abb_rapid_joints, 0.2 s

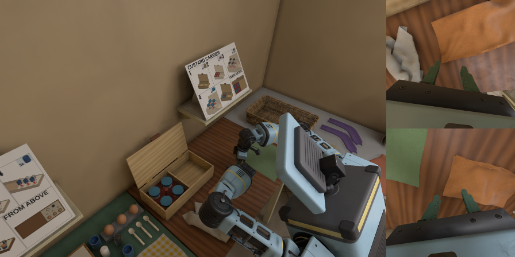R joints 119 33 -84 94 -96 88 26, 572 -141 78, 11 6 -99, -56 83 -1, 52. L joints 143 20 -111 113 91 -73 64, 469 59 77, 21 6 -98, -43 -89 -14, 49. Torso joints 338. Base. Camera 132 733 1141, 51 -57 -65, -74 -67 0
T_ROB_R: MoveAbsJ [119.5,32.7,-84.3,93.5,-95.5,88.1,26.3], vmax, fine, tool0;
T_ROB_R: g_MoveTo 51.7;
T_ROB_L: MoveAbsJ [142.9,19.5,-110.9,112.5,91.4,-73.5,64.3], vmax, fine, tool0;
T_ROB_L: g_MoveTo 49.2;
Set_torso [337.5];
Set_base [0.0,0.0,0.0];

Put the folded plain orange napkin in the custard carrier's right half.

T_ROB_R: MoveAbsJ [119.9,29.3,-84.5,88.6,-94.5,90.6,32.3], vmax, fine, tool0;
T_ROB_R: g_MoveTo 54.2;
T_ROB_L: MoveAbsJ [142.1,19.0,-110.0,111.0,92.7,-73.5,70.4], vmax, fine, tool0;
